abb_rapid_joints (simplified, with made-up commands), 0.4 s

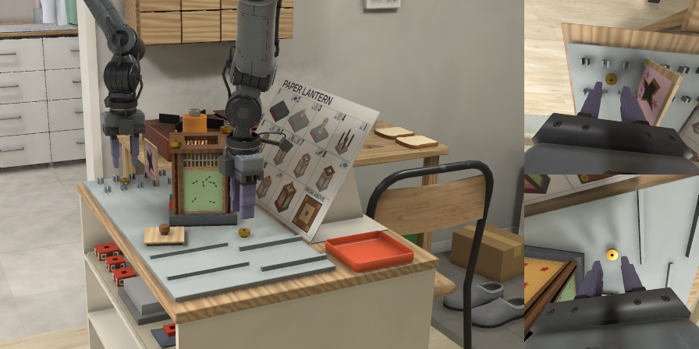R joints 67 14 -125 76 -46 -12 -26, 406 -111 832, -1 0 -100, -1 -100 0, 35. L joints 53 54 -113 100 -39 -29 31, 281 300 833, 0 0 -100, 99 -10 0, 35. Torso joints 779. Base. Camera -182 -1397 1362, 42 85 -31, 90 -44 2
T_ROB_R: MoveAbsJ [67.3,14.4,-124.9,75.6,-46.0,-11.8,-25.9], v10, fine, tool0;
T_ROB_R: g_MoveTo 34.5;
T_ROB_L: MoveAbsJ [52.9,53.6,-112.7,100.4,-39.0,-29.3,31.5], v10, fine, tool0;
T_ROB_L: g_MoveTo 35.0;
Set_torso [779.1];
Set_base [0.0,0.0,0.0];

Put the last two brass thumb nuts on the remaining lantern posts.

T_ROB_R: MoveAbsJ [66.4,14.4,-124.2,74.2,-45.9,-12.2,-31.2], v20, fine, tool0;
T_ROB_L: MoveAbsJ [51.6,54.0,-111.8,99.5,-38.2,-29.1,35.9], v30, fine, tool0;
Set_base [0.0,0.1,0.0];
